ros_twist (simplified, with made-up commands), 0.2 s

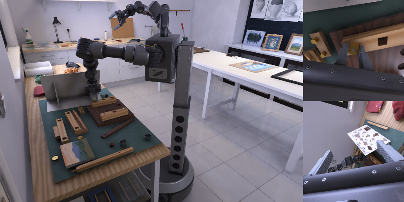R 550 -282 591, 60 62 -50, -1 -63 -78, 110. L 522 185 90, 0 0 -100, -95 -31 0, 25. Base. Camera -204 1394 736, 21 -88 -43, -97 -24 1

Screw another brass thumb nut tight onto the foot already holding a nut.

right_twist: {linear: {x: 0.000, y: 0.000, z: 0.000}, angular: {x: 0.00, y: 0.00, z: 0.00}}
right_gripper: {position: 0.110}
left_twist: {linear: {x: 0.000, y: 0.000, z: 0.000}, angular: {x: 0.00, y: 0.00, z: 0.00}}
left_gripper: {position: 0.017}
cmd_vel: {linear: {x: 0.000, y: 0.000}, angular: {z: 0.00}}
